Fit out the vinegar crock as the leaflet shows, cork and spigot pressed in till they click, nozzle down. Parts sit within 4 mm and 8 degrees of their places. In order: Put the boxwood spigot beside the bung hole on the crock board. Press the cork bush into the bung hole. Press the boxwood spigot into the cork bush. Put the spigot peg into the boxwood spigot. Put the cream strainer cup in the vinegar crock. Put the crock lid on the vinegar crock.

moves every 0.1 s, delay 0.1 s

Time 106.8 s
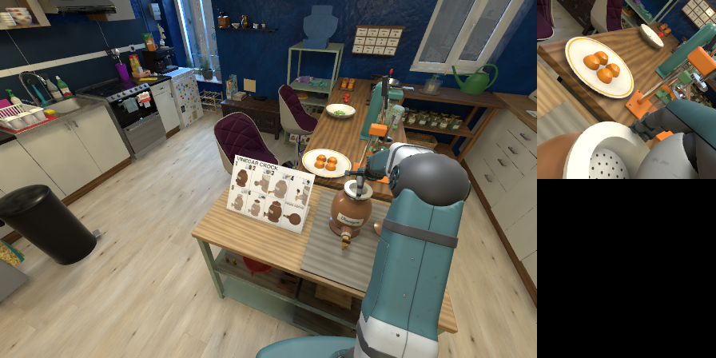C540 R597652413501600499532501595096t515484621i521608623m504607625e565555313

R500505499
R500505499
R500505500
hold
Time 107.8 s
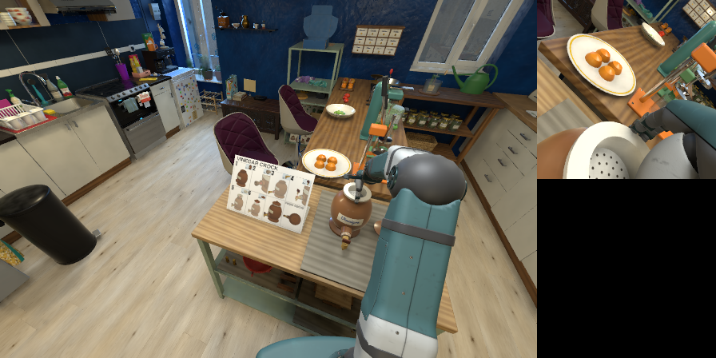C540 R597655413501600499532501595096t515484622i521609623m504607625e566556314

Rt500496497i500504497m500504497
Rt500493496i500508495m500509494
Rt500494496
Rt500497498i500504498
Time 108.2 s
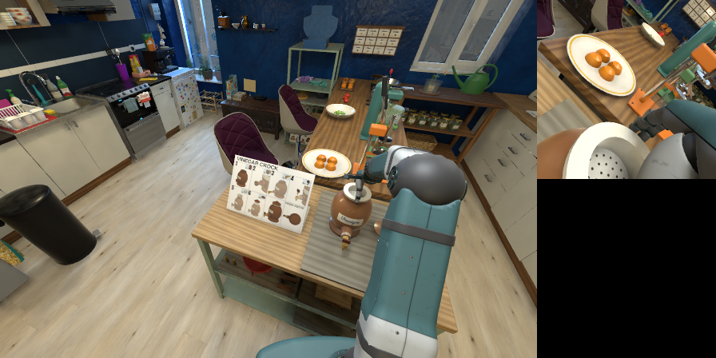C540 R597655413501600499532501595096t515480619i522612620m504612622e566556314

Rt500501500
Ri500499500
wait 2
R500494500
R500488500
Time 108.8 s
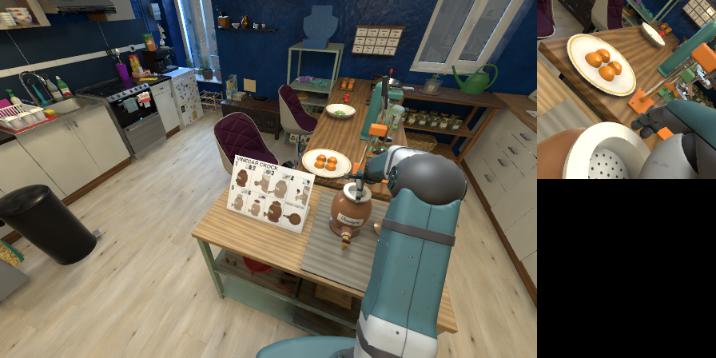C540 R597655413501600499532501595096t515478617i522615618m504617619e566556314

R500485500
R500486500
R500491500
hold
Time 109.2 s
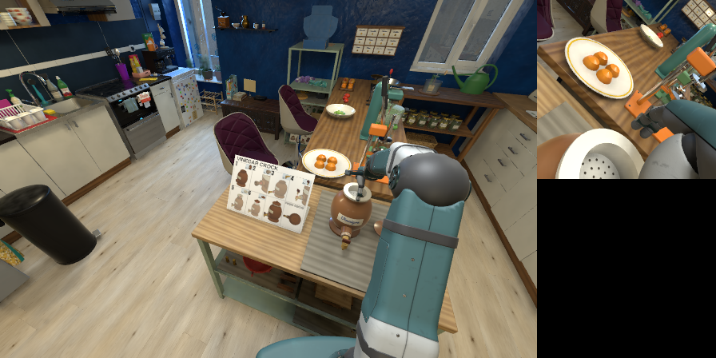C540 R597650413501600499532501595096t515478617i522616618m504617619e565555312

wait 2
Ri499500500m500498500
Rt500502502i498497502m500480502
Rt500506504i496494504m501448491
Rt500509505i495491505m502434467
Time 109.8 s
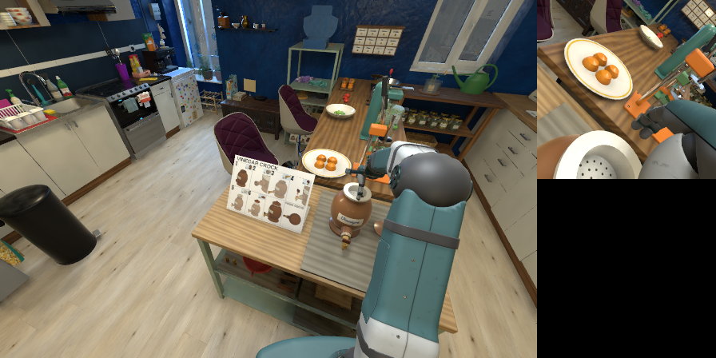C540 R597649413501600499532501595096t515478618i521615618m504612620e565554312

Rt500509504i496492504m502451458
Rm502477467
hold
Rt500501500m500498493
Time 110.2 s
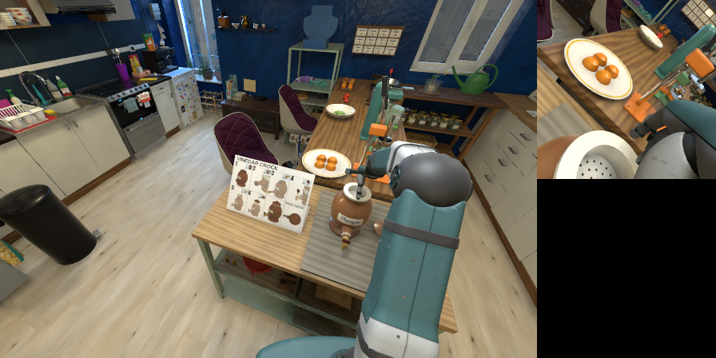C540 R597649413501600499532501595074t515487623i516606623m506546582e565554312

hold
R506497496501502500500t500511501i499483501m500500497
R516493489503506501500t500517501
R530493481505513503500t500516501i500486501
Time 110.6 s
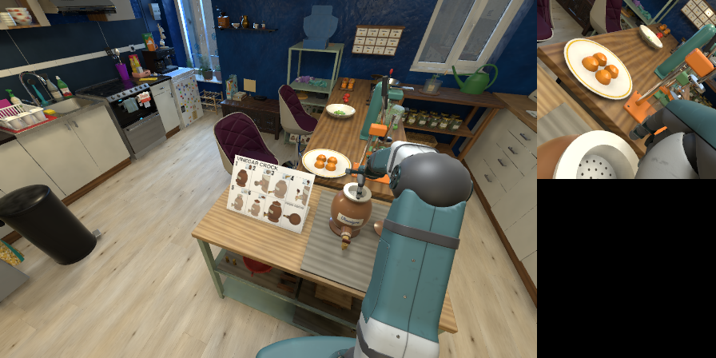C540 R598649412501600499533500594067t515490623i515601625m506544575e565554311

R544497473509520505500t500513500i500488500
R553507470513526508500t500514500i500487500
R554520471516530510500t500513500i500489500
R552534476519532512500t500505500i500499500
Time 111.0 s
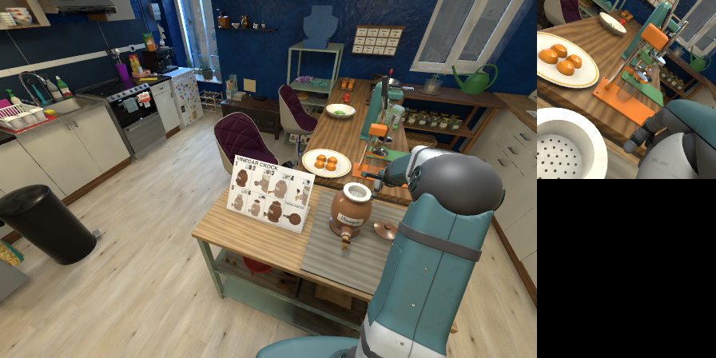C540 R611647405497600509552494585041t515508624i515584626m506544574e569551305

R548545480521531513500t501508499i501494499m500500498
R543553484522529513500t500502500i500498500m500499500
R538557487523527514500t500499500i500498500m500500501
R534559490524525514500t500505500i500493500m500500499
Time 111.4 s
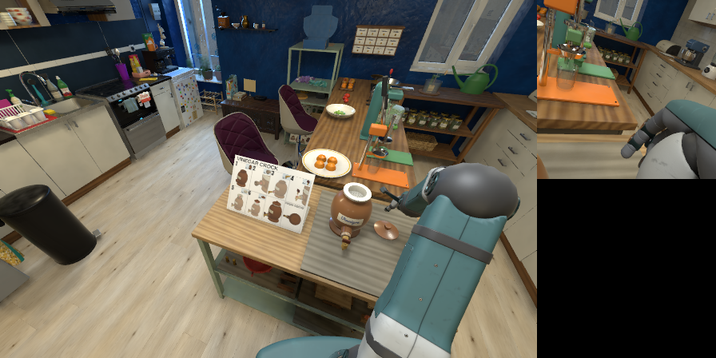C540 R632664397489590543587488548024t516519624i515574625m506544573e580558308

R530560492524523513500t500499500i500500501m500501500
R525554494521519511500t500501500i500501500
R519544496517514509500t500498500m500500501
R512528497511509506500
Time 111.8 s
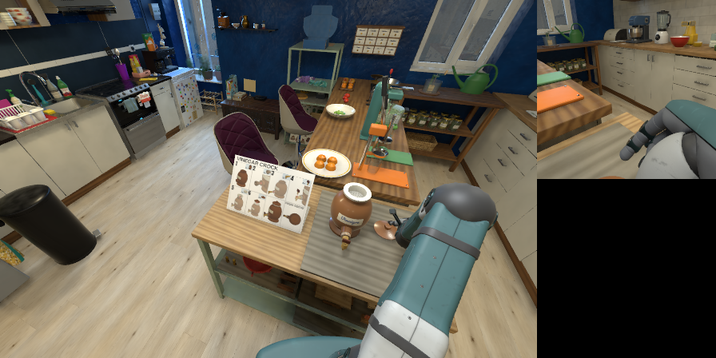C540 R644686395492570571599496515024t515520624i515574626m506544574e592577317

R506513498
R502503499502501500500
R501500499
R501500499500500500500
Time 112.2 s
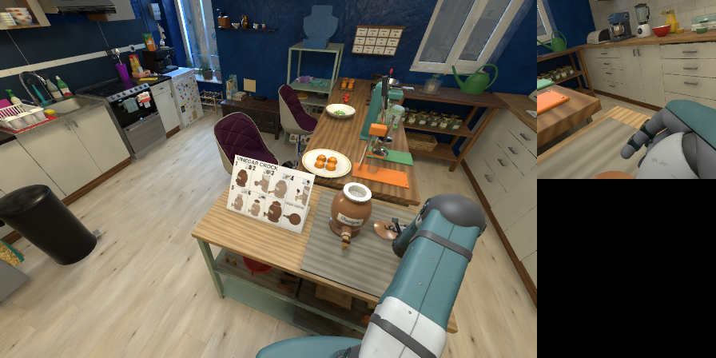C540 R647693395495562578600500507025t515519624i515575625m506544574e596584320

R501500500
R500501501
R499509506
R499517511500499500500
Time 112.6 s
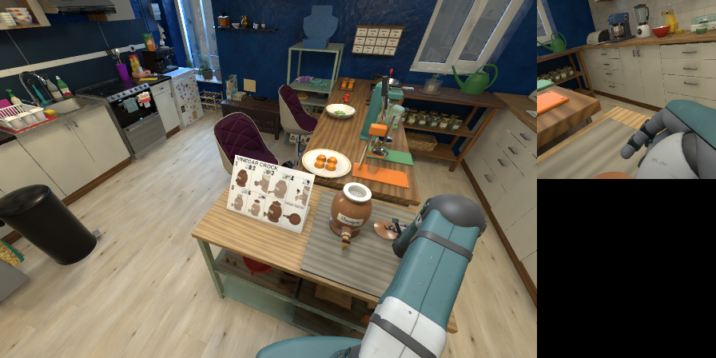C540 R647693395495562578600500507025t515519624i515575625m506544574e596585320

R498523515500498500500
R498522516500498500500
R498518514
R499513510500499500500
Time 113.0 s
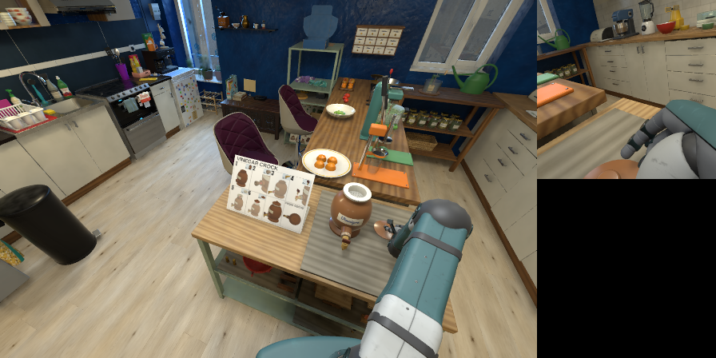C540 R646701400493562578600500509025t515519624i515575625m506544574e597593323

hold
R500502501
hold
R500500500
Rt500505500i500495500
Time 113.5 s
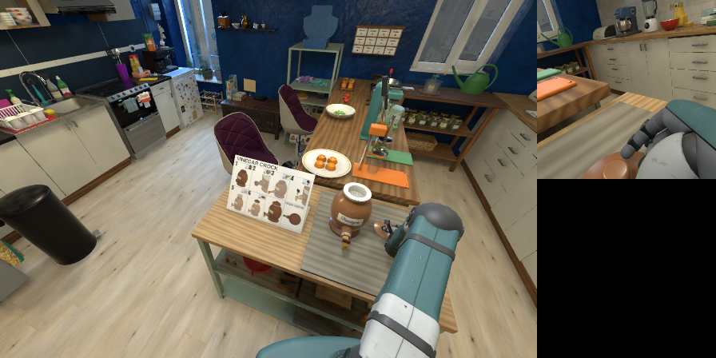C540 R646705403492562578600500510025t515519624i515575625m506544574e597597325

hold
Rt500505500
Rt500504500i500495500
Rt500503500
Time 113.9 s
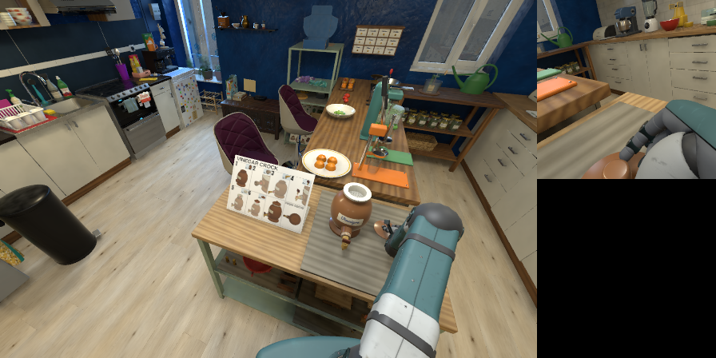C540 R646705403492562578600500510019t515523624i515570625m506544574e597597325

Rt500503500i500495500
Rt500498500i500495500
Ri500495500
Rt500505499i500495499
Rt501514497i502488496m500500497
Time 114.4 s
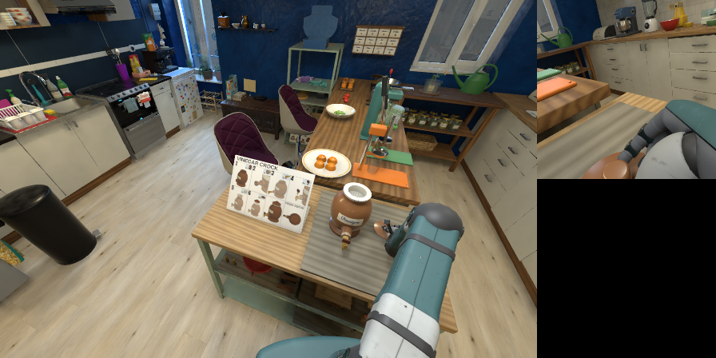C540 R646705403492562578600500510015t515524624i515565626m506544574e597597325

Rt501518496i502485495
Ri502485495m500500497
Rt501517496i502483495m500500497
Ri503483494m500500497
Rt502518495i503482494m500500497
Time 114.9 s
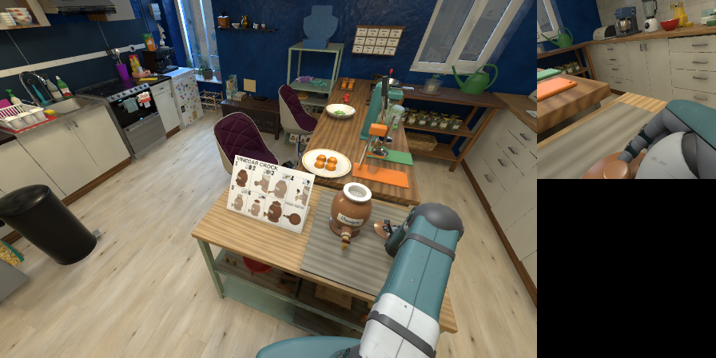C540 R646705403492562578599500510012t515527624i515564625m506544570e597597325

R500499500m500500497
R500491500t502519494i503481493m500500497
R500482500m500500497
R500470500501500500500t502521494i503480493m500500497
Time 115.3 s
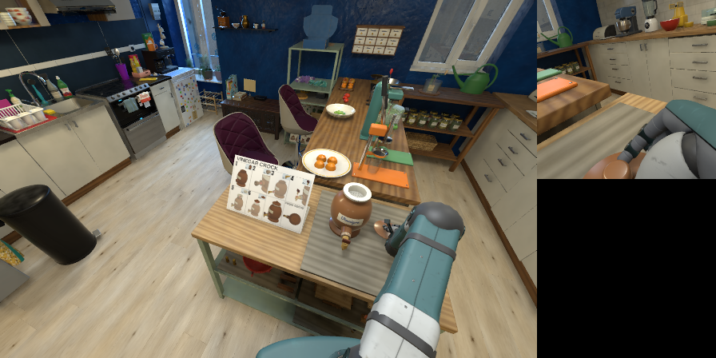C540 R646703403492562578599500510012t515527624i515564625m507544566e597596324

R498462500502501501500t502522493i503478492
R495452502503502503500m500501498
R492445504505503505500t503523493
R491441504506503506500
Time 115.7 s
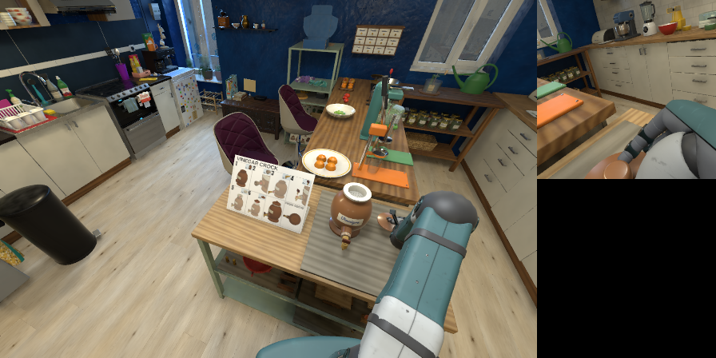C540 R645689403492560580600502509012t514527624i515564625m507544564e594584321

R489441504507503507500
R487441505507503507500
R484443506506502506500
R478445506505500505500
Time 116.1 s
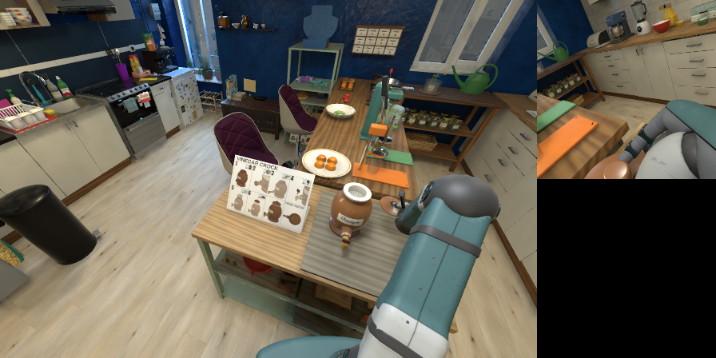C540 R641662405490550586599511505012t514527624i515564625m507545563e586568314

R470448507503497503500
R462454507500494499500
R454461508497490496500
R448470508494487494500
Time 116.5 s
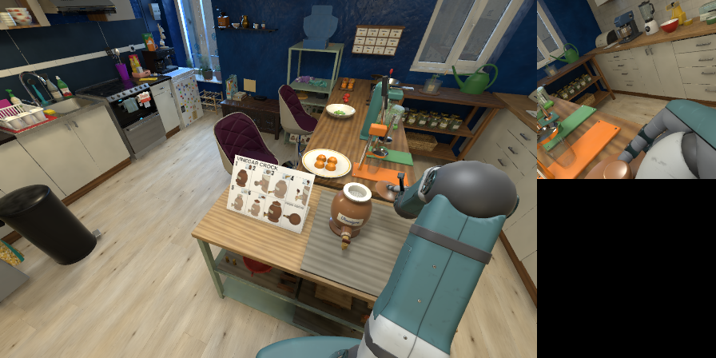C540 R628642408485548586599513510012t514527624i515564625m507545563e576555306

R444479509493485492500
R443491509493484490500
R446502508493484490500
R463514505495489494500
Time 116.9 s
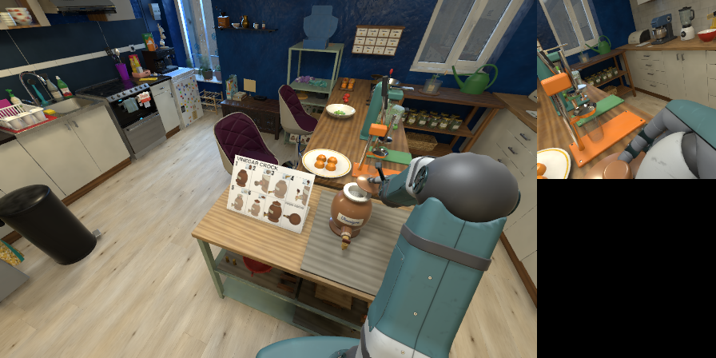C540 R606636410474558577595503530012t514527624i515564625m507545563e566547301

R482521503
R495517502500499500500
R499507501
hold
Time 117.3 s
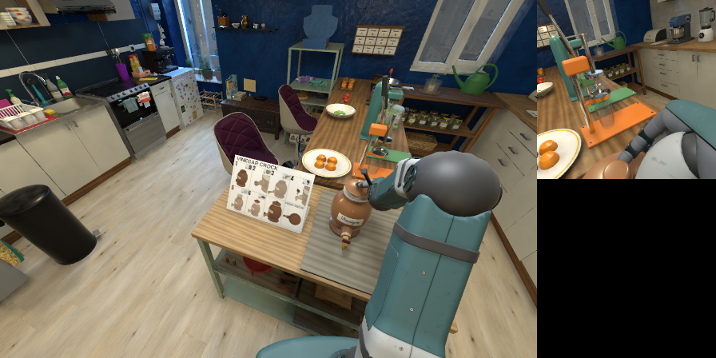C540 R599643411471562573593501536012t515527624i515564625m507545563e564549304

R499499499
hold
R500500500499500501500
R500500500498500502500
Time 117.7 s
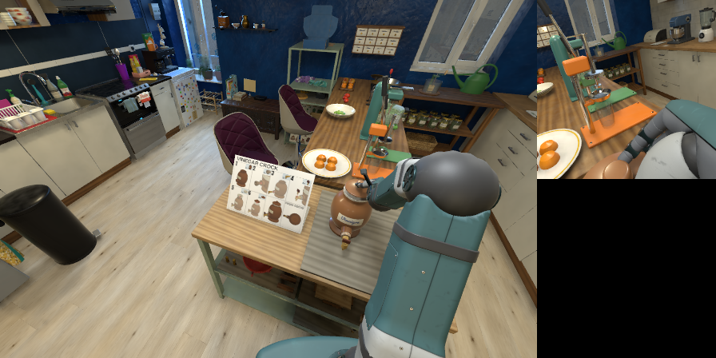C540 R599643411471561573593501536012t515527624i515564625m507545563e564549304

R499501500
R500503500
R500504500
R500503499t504523492
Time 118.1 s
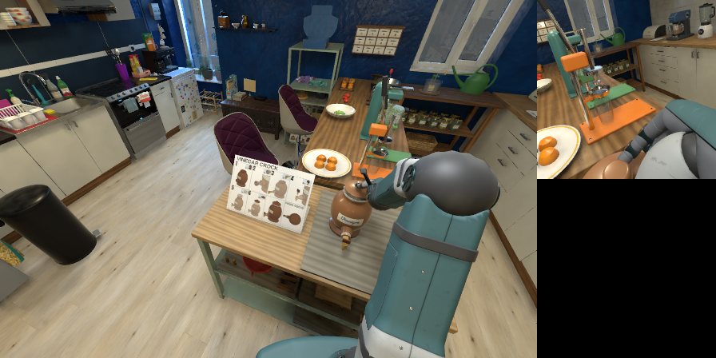C540 R599644411471562572593503536012t515527624i515564625m507545563e565549304

R500503499
R500503499
R500504500
R500504500
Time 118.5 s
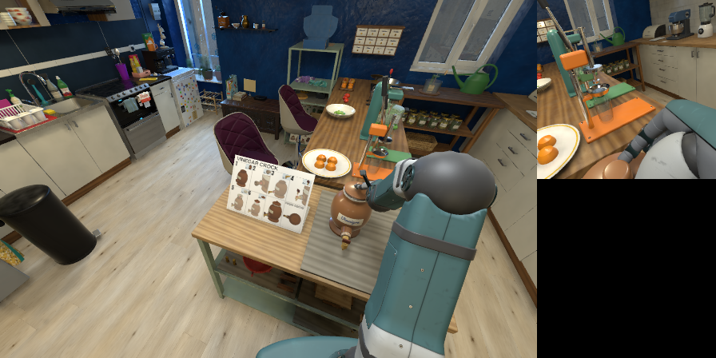C540 R599645411471562572593503536012t515527624i515564625m507545563e565550305

hold
hold
hold
R500500500t502512497i502489497
Rt500499500i500499500
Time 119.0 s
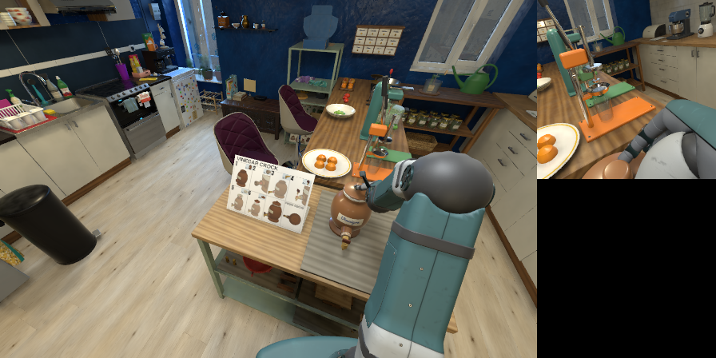C540 R599646411471562572593503536012t515527624i515564625m507545563e565550306

Rt500498500i500502500
Rt500496500i500504500
Rt500494500i500508500m500500502
R500500499500500500500t500494500m500500506
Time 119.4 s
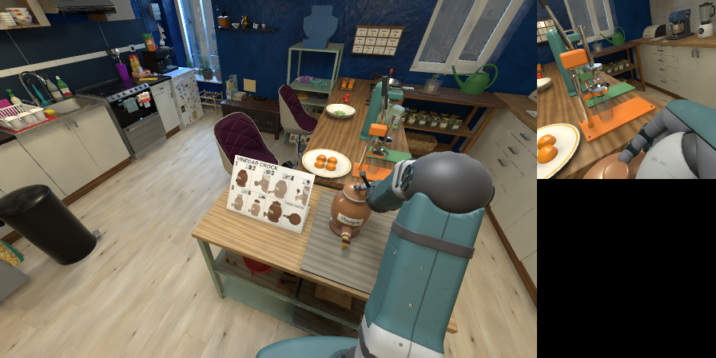C540 R599646412471562572593503536017t515524624i515567625m507545563e565551306

Rt500497500
Rm500500506
Rm500499505
Rm500499505
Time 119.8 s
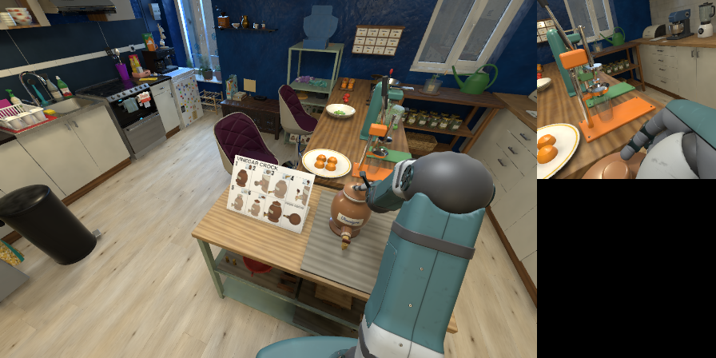C540 R599646411471562573593503536024t515520624i515574626m507545570e565550306

Rm500500502
Rm500500502
hold
R501494497t500488500i500512500
R504483492500501500500t500485500i500516500
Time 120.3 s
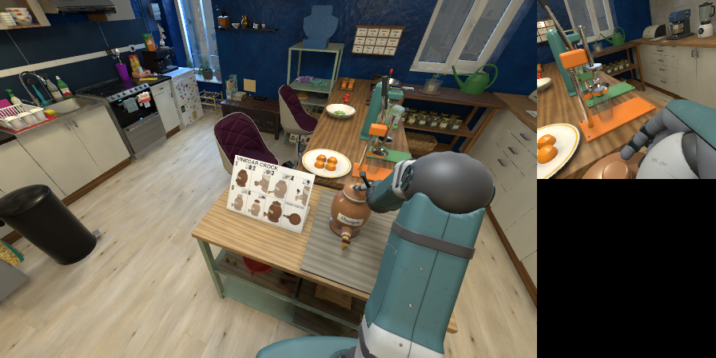C540 R599646411471562572593503536024t515520624i515574626m507544574e565550306

R507472483500503500500
R509467475500504500500
R511465470500504500500
R512466469500505500500
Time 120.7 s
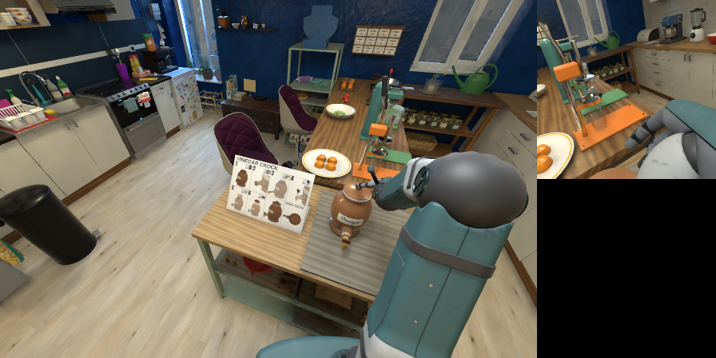C540 R602635404473562574595503532046t515505624i515589626m507544574e563545297

R511469471500504500500
R510474475500504500500
R507481483
R504491492
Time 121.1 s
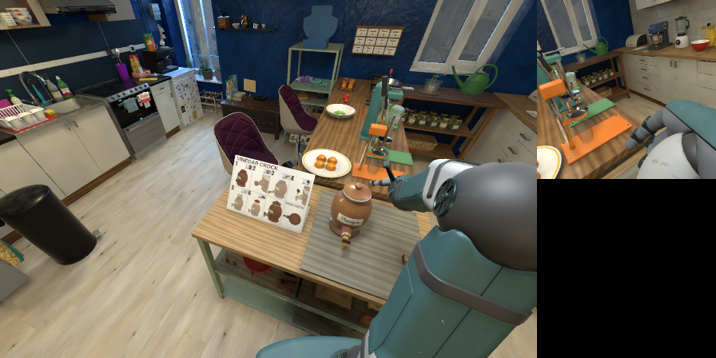C540 R606623393478562576596502526047t515505624i515589626m507544574e558538283

hold
hold
R500500500500500500500
hold
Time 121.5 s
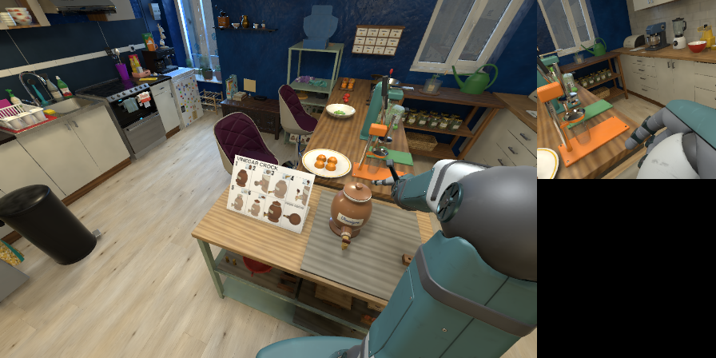C540 R607622391478562575597502526047t515505624i515589626m507544574e557538281

hold
hold
hold
hold
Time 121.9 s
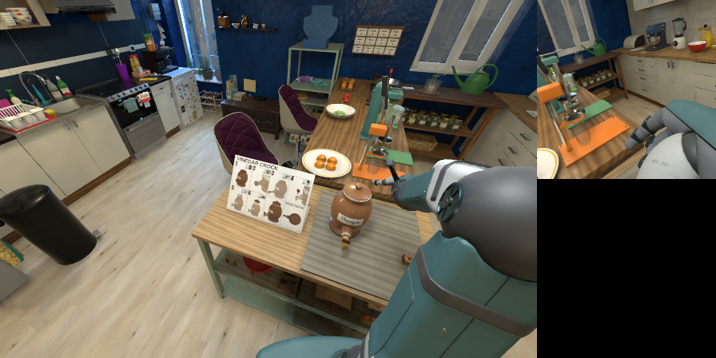C540 R607622391478562575597502526047t515505624i515589626m507544574e557538281

hold
hold
hold
hold
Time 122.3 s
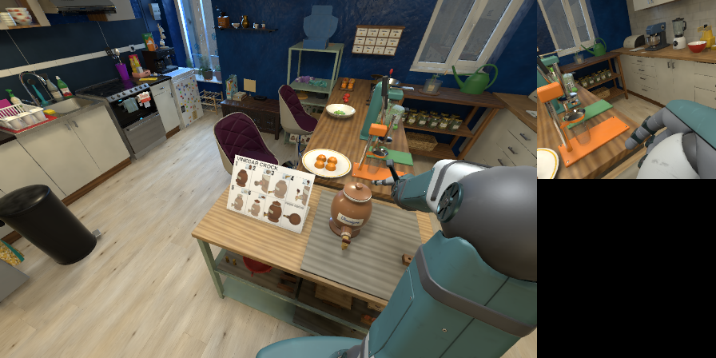C540 R607622391478562575597502526047t515505624i515589626m507544574e557538281

done
